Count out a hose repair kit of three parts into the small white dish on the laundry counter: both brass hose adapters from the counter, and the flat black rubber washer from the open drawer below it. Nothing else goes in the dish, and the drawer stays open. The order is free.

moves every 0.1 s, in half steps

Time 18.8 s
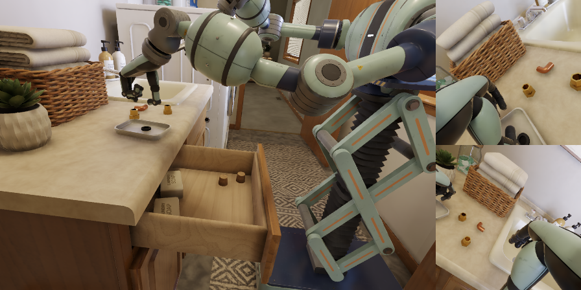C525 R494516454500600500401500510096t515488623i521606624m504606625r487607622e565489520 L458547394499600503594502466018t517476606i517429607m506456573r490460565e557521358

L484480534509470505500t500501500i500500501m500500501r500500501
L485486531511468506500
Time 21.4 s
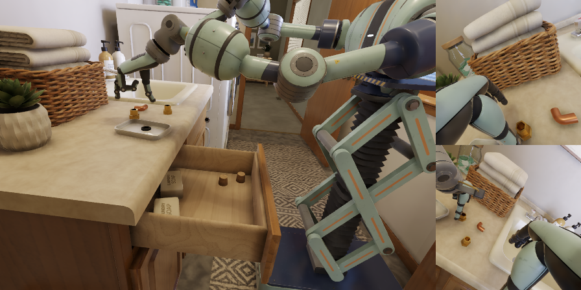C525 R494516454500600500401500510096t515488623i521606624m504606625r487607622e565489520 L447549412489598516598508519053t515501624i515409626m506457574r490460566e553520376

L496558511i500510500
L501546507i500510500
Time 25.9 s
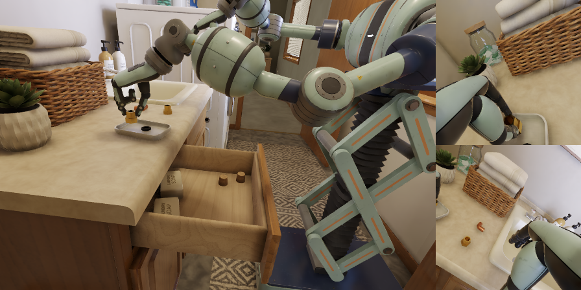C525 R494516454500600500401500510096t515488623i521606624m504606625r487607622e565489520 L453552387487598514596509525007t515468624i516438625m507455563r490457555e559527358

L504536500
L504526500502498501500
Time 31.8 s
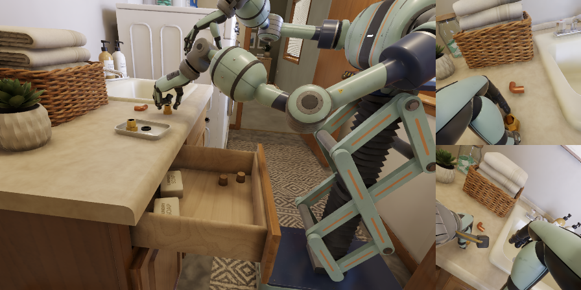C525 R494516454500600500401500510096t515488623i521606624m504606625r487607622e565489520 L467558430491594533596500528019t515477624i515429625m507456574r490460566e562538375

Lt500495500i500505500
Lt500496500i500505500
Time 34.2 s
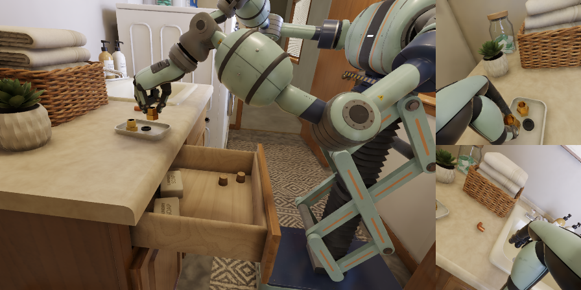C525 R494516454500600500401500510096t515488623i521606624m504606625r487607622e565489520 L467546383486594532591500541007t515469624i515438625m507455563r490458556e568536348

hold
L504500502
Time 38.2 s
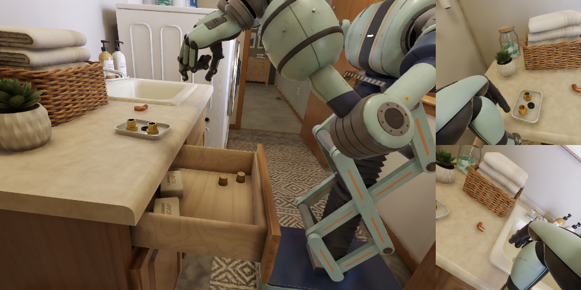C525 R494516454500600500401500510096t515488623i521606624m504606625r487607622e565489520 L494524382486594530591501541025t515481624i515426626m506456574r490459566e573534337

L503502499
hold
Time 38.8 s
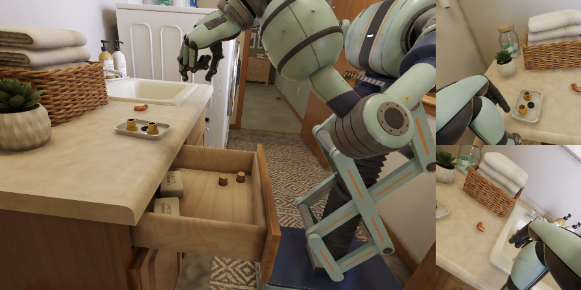C525 R494516454500600500401500510096t515488623i521606624m504606625r487607622e565489520 L494524382486594531591500541025t515481624i515426626m506456574r490459566e573534338

hold
hold
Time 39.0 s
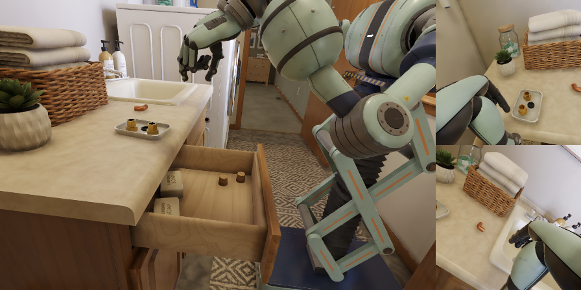C525 R494516454500600500401500510096t515488623i521606624m504606625r487607622e565489520 L494524382486594531591500541025t515481624i515426626m506456574r490459566e573534338

done
